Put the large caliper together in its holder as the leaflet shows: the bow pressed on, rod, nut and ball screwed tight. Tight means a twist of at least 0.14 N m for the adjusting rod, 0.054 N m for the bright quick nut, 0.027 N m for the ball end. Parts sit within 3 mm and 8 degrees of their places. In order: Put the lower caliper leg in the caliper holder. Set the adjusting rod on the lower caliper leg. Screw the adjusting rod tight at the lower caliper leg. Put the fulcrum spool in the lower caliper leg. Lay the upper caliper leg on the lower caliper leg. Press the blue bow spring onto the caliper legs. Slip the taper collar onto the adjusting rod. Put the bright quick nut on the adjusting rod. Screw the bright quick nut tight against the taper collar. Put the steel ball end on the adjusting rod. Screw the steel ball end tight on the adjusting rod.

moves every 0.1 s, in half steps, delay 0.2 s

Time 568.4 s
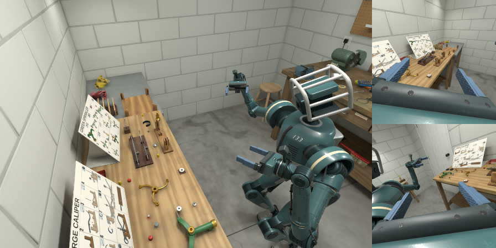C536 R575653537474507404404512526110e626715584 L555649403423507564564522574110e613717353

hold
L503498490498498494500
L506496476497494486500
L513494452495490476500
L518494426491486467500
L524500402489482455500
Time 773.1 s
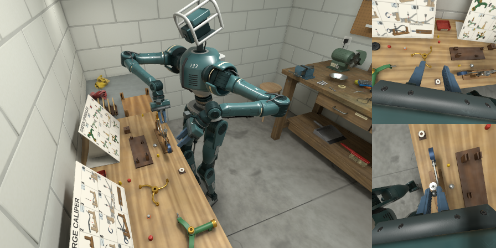C536 R463679500513594468407500464014e407607571 L488656428431572492489500599041e599621448

hold
R502500499
R505502496
R506504493501500502500
R506506493
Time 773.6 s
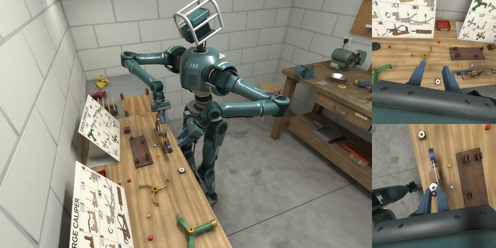C536 R463680500513594468407500464014e407607570 L488656428431572492489500599041e599621448

R506506493
R504504494
R504506494
R503508497
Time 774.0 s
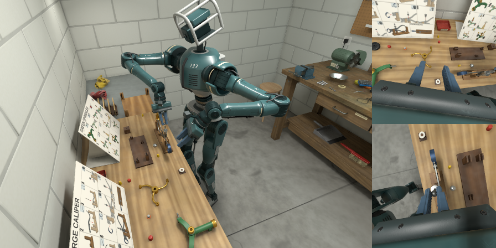C536 R464681499512594468407500464014e408607568 L488656428431572492489500599041e599621448

R502510499
R499510503
R499512503
R500512500
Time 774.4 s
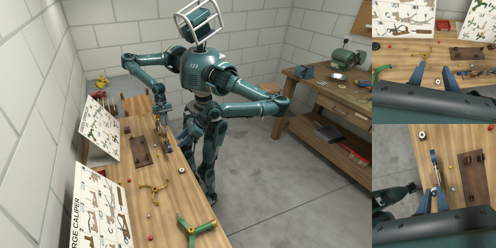C536 R464682498512594468407500464014e408609567 L488656428431572492489500599041e599621448

R500510500503500501500
R500500500500500500500
R500500500500500500500
hold
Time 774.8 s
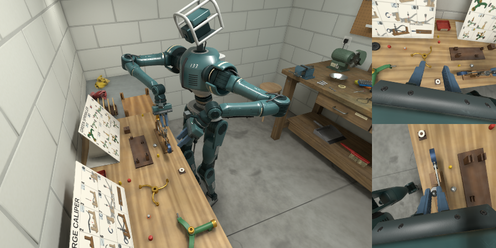C536 R464684498512594468407499464014e408609567 L488656428431572492489500599041e599621448

hold
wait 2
R500500500502500499514
R500500500500500500512
R500500500501500502500
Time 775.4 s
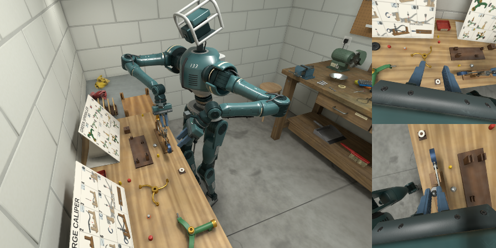C536 R464684498512594468407500464017e408609567 L488656428431572492489500599041e599621448

R501498502508498503500
R499498503517494506500
R496500501526486511500
R497502503532472515500
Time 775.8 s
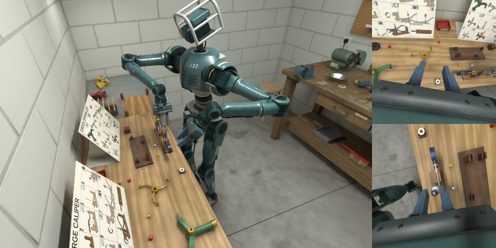C536 R464683499510596474407500462026e409608564 L488656428431572492489500599041e599621448

R500504504532442520500
R500506504527416519500
R499504503517400515500
R499502503505394507500
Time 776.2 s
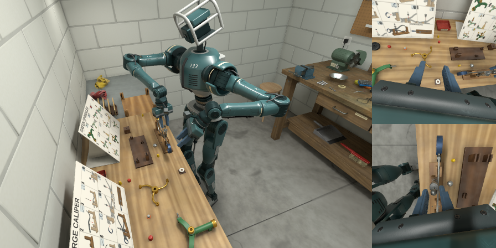C536 R464684499502600497428500431026e415606554 L488656428431572492489500599041e599621448

R498500501500392500500
R498500501500392500500
R500500500500392500500e500500500
R502502499500392500500
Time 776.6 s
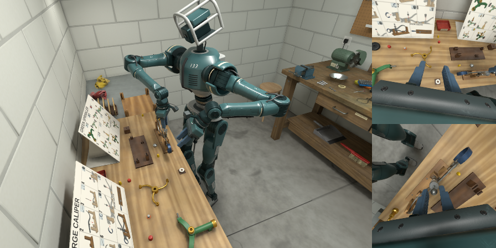C536 R464684500500600500496500400026e416607553 L488656428431572492489500599041e599621448

R500500500499392498500
R500500500499392498500
R500500500500392500500
R500500500500392500500
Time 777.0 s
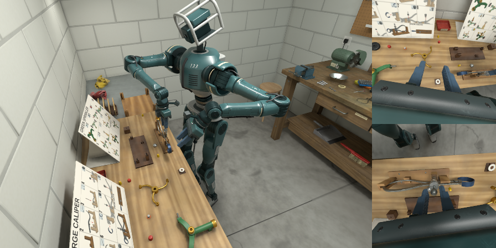C536 R464684500500600500567500425026e416608553 L488656428431572492489500599041e599621448

R500500500500394500500e500498500
R500500500500398500500
R500500500500408500500
R500500500500424500500
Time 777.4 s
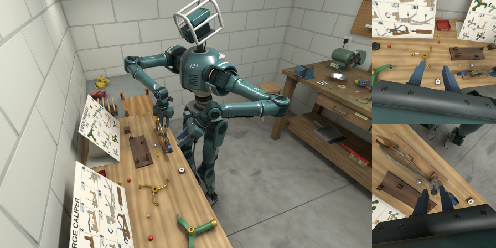C536 R464684500500600500600500492026e416608553 L488656428431572492489500599041e599621448

R500500500500446500500
R500500500500464500483
R500500500500482500500
hold
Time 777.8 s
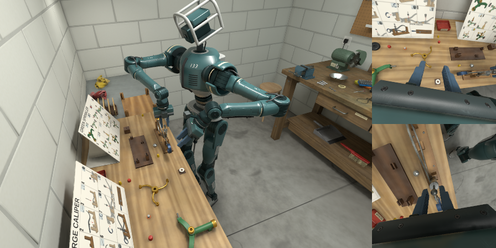C536 R464684500500600500594500533023e416609553 L488656428431572492489500599041e599621448

hold
hold
hold
R500500500500516500500
R500502500500544500500
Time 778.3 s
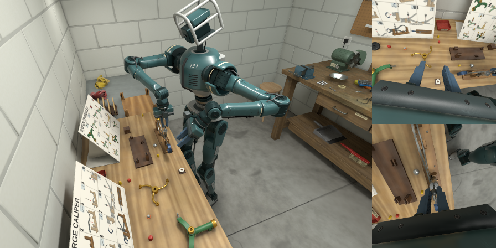C536 R464684500500600500593500536014e416609553 L488656428431572492489500599041e599621448

R500502500500572500500
R500502500500590500500
R500502500500598500500
R500502500500600500500
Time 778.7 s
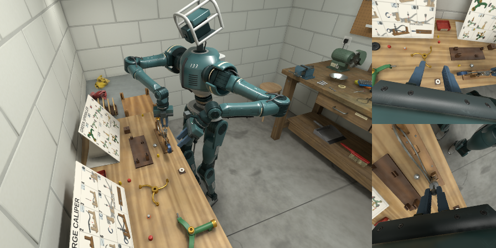C536 R464684500500600500598500483014e416609553 L488656428431572492489500599041e599621448

R500502500500600500500
R500502500500600500500
R500502500500600500500
R500502500500600500500
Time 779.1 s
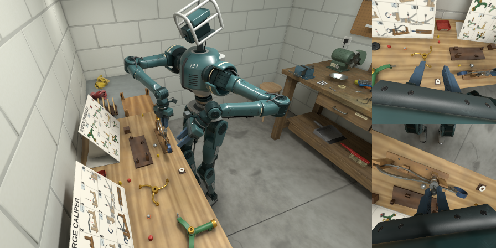C536 R464684500500600500570500428014e416609553 L488656428431572492489500599041e599621448

R500502500500600500500
R500502500500600500500
R500502500502602499500
R500502500502600499500
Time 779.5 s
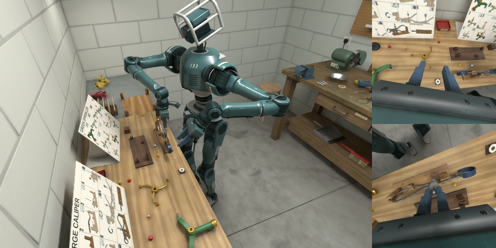C536 R464684500500600500505500400014e416609553 L488656428431572492489500599041e599621448

R500502500500600500500
R500502500500600500500
R500502500500602500500
R500502500502600499500
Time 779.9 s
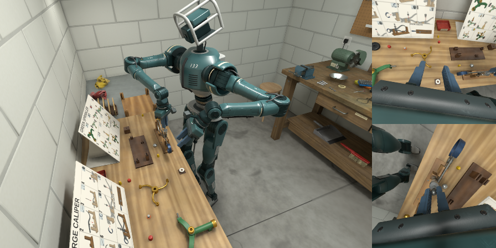C536 R464685500500600500438500421014e416609553 L488656428431572492489500599041e599621448

R500502500502600499500
R500504500500602500500
R500502500500602500500
R500502500500600500500
